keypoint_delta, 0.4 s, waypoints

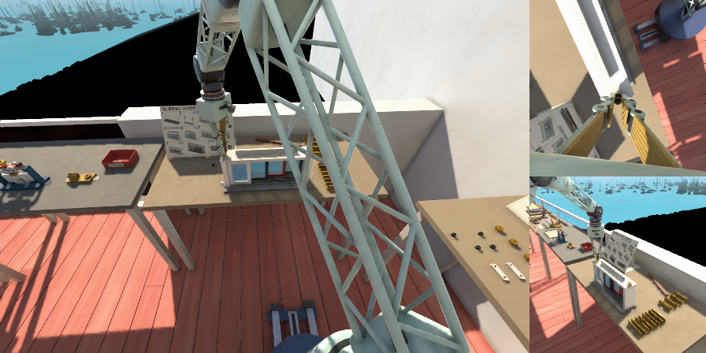R -196 551 771, 0 100 0, -44 0 -90, 14. Base. Camera 782, 0 69 72, 100 0 0

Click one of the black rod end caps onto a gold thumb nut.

R500498500506500512494500488 B500500500
